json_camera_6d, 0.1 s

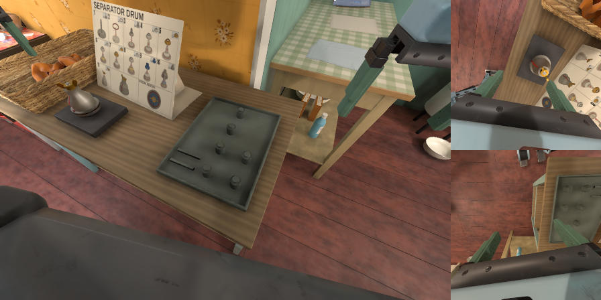R 231 -52 235, 0 59 81, -98 -18 13, 110. L -516 -216 408, -1 59 81, 29 -78 56, 90. Base. Camera 440, 0 -59 -81
{"right": {"position": [0.231, -0.052, 0.235], "rotation": [-0.219, 0.790, -0.572, -0.976, -0.178, 0.128], "gripper": 0.110}, "left": {"position": [-0.516, -0.216, 0.408], "rotation": [-0.958, -0.237, 0.164, 0.288, -0.775, 0.562], "gripper": 0.090}, "base": [0.000, 0.000, 0.000]}

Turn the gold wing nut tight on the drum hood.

{"right": {"position": [0.231, -0.052, 0.236], "rotation": [-0.218, 0.790, -0.572, -0.976, -0.177, 0.127], "gripper": 0.110}, "left": {"position": [-0.518, -0.214, 0.405], "rotation": [-0.958, -0.236, 0.165, 0.288, -0.773, 0.565], "gripper": 0.090}, "base": [0.000, 0.000, 0.000]}
